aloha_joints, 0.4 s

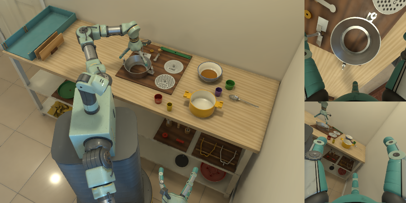R joints 23 61 30 107 -76 98 -148, 380 -343 397, 37 92 -10, 93 -37 -4, 142, tips 0 -82 147, 71 41 147, -71 41 147. L joints 73 112 -72 108 -118 102 -95, 233 620 142, 7 4 -100, 50 -87 0, 142, tips 0 108 127, 96 -55 129, -96 -55 129. Torso joints 352. Base. Camera 255 -780 1421, 3 62 -78, 100 -7 -2
[1.267, 1.956, -1.263, 1.891, -2.053, 1.787, -1.655, 1.00, 0.000, 0.108, 0.127, 0.096, -0.055, 0.129, -0.096, -0.055, 0.129, 0.403, 1.064, 0.518, 1.875, -1.335, 1.711, -2.581, 1.00, 0.000, -0.082, 0.147, 0.071, 0.041, 0.147, -0.071, 0.041, 0.147, 0.352, 0.000, 0.000, 0.000]

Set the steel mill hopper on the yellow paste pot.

[1.214, 1.919, -1.240, 1.828, -2.052, 1.861, -1.700, 1.00, 0.000, 0.109, 0.127, 0.095, -0.055, 0.129, -0.095, -0.055, 0.129, 0.403, 1.065, 0.519, 1.876, -1.334, 1.711, -2.580, 1.00, 0.000, -0.082, 0.147, 0.071, 0.041, 0.147, -0.071, 0.041, 0.147, 0.352, 0.000, 0.000, 0.000]
